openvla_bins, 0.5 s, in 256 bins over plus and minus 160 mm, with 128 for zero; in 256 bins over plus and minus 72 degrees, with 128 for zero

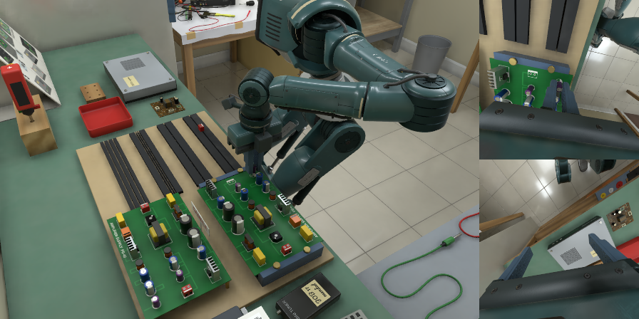R -220 -483 1232, 0 75 66, 15 65 -74, 110. L 32 16 872, -1 75 66, 88 -31 37, 11. Base. Camera 656, 0 -75 -66

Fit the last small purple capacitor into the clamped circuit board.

128 128 128 128 128 128 255 128 133 132 128 128 128 1 128 128 128
